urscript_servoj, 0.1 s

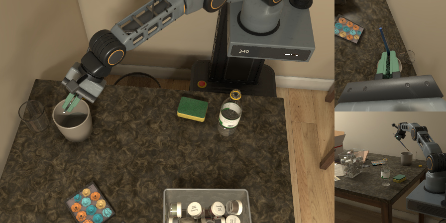R joints 46 60 37 -3 36 143, 589 -553 257, 49 -55 -68, -26 -83 49, 4. Torso joints 459. Camera 1103 -248 1081, -53 -5 -85, -9 100 0
servoj([0.8002, 1.0473, 0.6433, -0.0526, 0.6272, 2.4898])
rq_move(243)
set_torso([0.459])

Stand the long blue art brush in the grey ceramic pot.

servoj([0.8197, 1.0615, 0.7344, -0.0416, 0.4735, 2.5571])
rq_move(254)
